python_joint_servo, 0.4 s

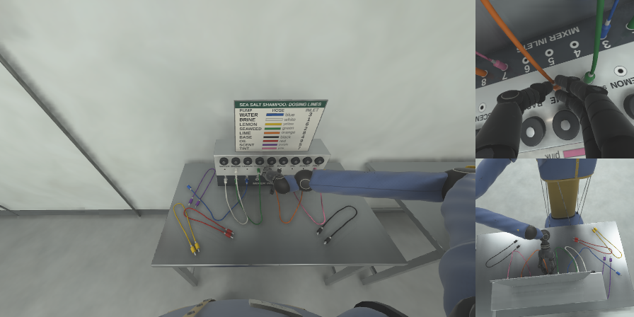R joints 65 53 -99 122 -14 -69 39, 769 -214 1036, 80 -3 -60, 24 93 27, 2, tips 0 -14 176, 15 9 178, -15 11 178. Torso joints 928. Base. Camera 139 -9 1749, 73 -1 -68, -1 -100 0
arm.servo_j([1.139, 0.931, -1.730, 2.130, -0.247, -1.208, 0.683])
arm.gripper.move(0.002)
arm.move_thumb(0.000, -0.014, 0.176)
arm.move_index(0.015, 0.009, 0.178)
arm.move_middle(-0.015, 0.011, 0.178)
torso.move(0.928)
base.move(0.000, 0.000, 0.000)

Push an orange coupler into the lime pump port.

arm.servo_j([1.136, 0.925, -1.714, 2.113, -0.269, -1.196, 0.694])
arm.gripper.move(0.000)
arm.move_thumb(0.000, -0.009, 0.174)
arm.move_index(0.015, 0.007, 0.176)
arm.move_middle(-0.015, 0.008, 0.177)
